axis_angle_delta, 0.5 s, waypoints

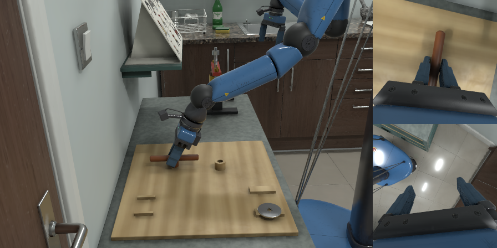R 307 -412 1031, 15 1 -99, 72 -69 11, 94. L 596 406 838, 44 9 -89, 19 -98 0, 25. Base. Camera 335 1395 1408, 19 -89 -40, -98 -19 -4

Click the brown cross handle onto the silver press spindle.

left position: -0.1 -0.5 5.9; rotation: 0.07 0.23 -0.97 4.6; gripper: 1.6
base: 0.0 0.0 0.0
